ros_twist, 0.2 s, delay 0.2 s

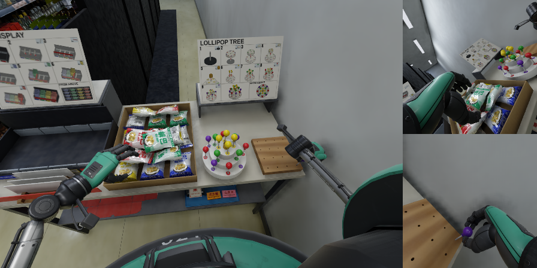R 346 -520 66, 2 -18 -98, 16 -97 18, 22, tips 15 28 124, 24 64 126, 6 65 125, -10 40 66, -22 39 60. L 388 161 187, 43 -36 -82, -62 54 -57, 64, tips 15 -7 124, 21 -86 125, 4 -86 125, -12 -87 121, -27 -89 109. Base. Camera 77 -16 675, 62 -13 -77, -21 -98 0

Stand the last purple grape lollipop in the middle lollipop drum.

right_twist: {linear: {x: 0.000, y: 0.000, z: 0.000}, angular: {x: 0.00, y: 0.00, z: 0.00}}
right_gripper: {position: 0.005}
right_thumb: {thumb_x: 0.004, thumb_y: 0.059, thumb_z: -0.011}
right_index: {index_x: -0.004, index_y: -0.015, index_z: -0.009}
right_middle: {middle_x: 0.000, middle_y: -0.018, middle_z: -0.006}
right_ring: {ring_x: 0.000, ring_y: -0.001, ring_z: -0.015}
right_little: {little_x: 0.004, little_y: -0.002, little_z: -0.013}
left_twist: {linear: {x: 0.000, y: 0.000, z: 0.000}, angular: {x: 0.00, y: 0.00, z: 0.00}}
left_gripper: {position: 0.063}
left_thumb: {thumb_x: 0.000, thumb_y: 0.000, thumb_z: 0.000}
left_index: {index_x: 0.000, index_y: 0.000, index_z: 0.000}
left_middle: {middle_x: 0.000, middle_y: 0.000, middle_z: 0.000}
left_ring: {ring_x: 0.000, ring_y: 0.000, ring_z: 0.000}
left_little: {little_x: 0.000, little_y: 0.000, little_z: 0.000}
cmd_vel: {linear: {x: 0.000, y: 0.000}, angular: {z: 0.00}}
